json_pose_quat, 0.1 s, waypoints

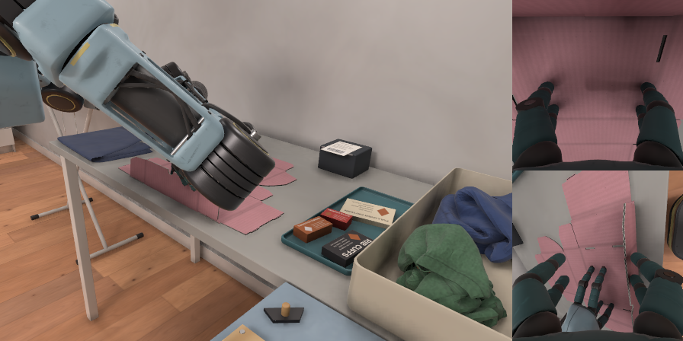R 435 -93 93, 45 -3 -89, -87 20 -44, 88, tips 19 -51 130, 19 53 130, -19 57 131, -19 -51 130. L 490 29 14, 0 0 -100, -1 100 0, 112, tips 19 67 131, 19 -68 130, -19 -67 130, -19 67 130. Base. Camera -69 -676 404, 70 61 -38, 67 -74 5
{"right": {"position": [0.435, -0.093, 0.093], "rotation": [0.166, -0.614, 0.755, -0.158], "gripper": 0.088, "thumb": [0.019, -0.051, 0.130], "index": [0.019, 0.053, 0.130], "middle": [-0.019, 0.057, 0.131], "ring": [-0.019, -0.051, 0.130]}, "left": {"position": [0.490, 0.029, 0.014], "rotation": [0.000, -0.004, 1.000, 0.001], "gripper": 0.112, "thumb": [0.019, 0.067, 0.131], "index": [0.019, -0.068, 0.130], "middle": [-0.019, -0.067, 0.130], "ring": [-0.019, 0.067, 0.130]}, "base": [0.000, 0.000, 0.000]}

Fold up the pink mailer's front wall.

{"right": {"position": [0.409, -0.121, 0.095], "rotation": [0.134, -0.509, 0.840, -0.133], "gripper": 0.099, "thumb": [0.019, -0.058, 0.131], "index": [0.019, 0.058, 0.131], "middle": [-0.019, 0.062, 0.133], "ring": [-0.019, -0.057, 0.132]}, "left": {"position": [0.489, 0.032, 0.005], "rotation": [0.002, -0.006, 1.000, 0.001], "gripper": 0.103, "thumb": [0.018, 0.066, 0.131], "index": [0.019, -0.066, 0.131], "middle": [-0.019, -0.064, 0.131]}}
